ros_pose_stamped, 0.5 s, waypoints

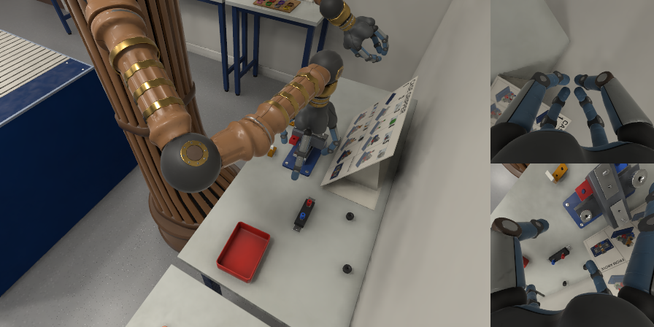R 561 -77 172, 0 0 -100, 100 7 0, 110, tips 0 -71 179, 146 0 157, 0 59 179, -146 0 157. L 674 459 238, 75 27 -60, -10 95 29, 19, tips 0 19 179, 20 0 179, 0 -19 179, -19 0 179. Base. Camera 654 -721 845, -27 57 -78, 90 43 0
right_pose: {position: {x: 0.5611, y: -0.0773, z: 0.1717}, orientation: {x: -0.682, y: -0.731, z: -0.001, w: 0.001}}
right_gripper: {position: 0.1101}
right_thumb: {thumb_x: 0.0000, thumb_y: -0.0711, thumb_z: 0.1789}
right_index: {index_x: 0.1459, index_y: 0.0001, index_z: 0.1575}
right_middle: {middle_x: -0.0004, middle_y: 0.0585, middle_z: 0.1790}
right_ring: {ring_x: -0.1462, ring_y: -0.0003, ring_z: 0.1571}
left_pose: {position: {x: 0.6739, y: 0.4594, z: 0.2385}, orientation: {x: 0.014, y: 0.896, z: 0.157, w: 0.416}}
left_gripper: {position: 0.0193}
left_thumb: {thumb_x: 0.0000, thumb_y: 0.0195, thumb_z: 0.1790}
left_index: {index_x: 0.0201, index_y: -0.0002, index_z: 0.1792}
left_middle: {middle_x: 0.0000, middle_y: -0.0194, middle_z: 0.1790}
left_ring: {ring_x: -0.0193, ring_y: -0.0002, ring_z: 0.1793}
base: {forward: 0.0000, left: 0.0000, turn_left: 0.000}

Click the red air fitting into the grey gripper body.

right_pose: {position: {x: 0.5867, y: -0.1268, z: 0.1389}, orientation: {x: -0.639, y: -0.769, z: 0.001, w: 0.002}}
right_gripper: {position: 0.0672}
right_thumb: {thumb_x: 0.0000, thumb_y: -0.0478, thumb_z: 0.1789}
right_index: {index_x: 0.1464, index_y: 0.0001, index_z: 0.1573}
right_middle: {middle_x: -0.0004, middle_y: 0.0358, middle_z: 0.1790}
right_ring: {ring_x: -0.1461, ring_y: -0.0003, ring_z: 0.1572}
left_pose: {position: {x: 0.6746, y: 0.4596, z: 0.2378}, orientation: {x: 0.014, y: 0.896, z: 0.157, w: 0.416}}
left_gripper: {position: 0.0202}
left_thumb: {thumb_x: 0.0000, thumb_y: 0.0203, thumb_z: 0.1788}
left_index: {index_x: 0.0199, index_y: 0.0007, index_z: 0.1792}
left_middle: {middle_x: 0.0001, middle_y: -0.0198, middle_z: 0.1792}
left_ring: {ring_x: -0.0194, ring_y: -0.0002, ring_z: 0.1792}
base: {forward: 0.0000, left: -0.0001, turn_left: 0.000}
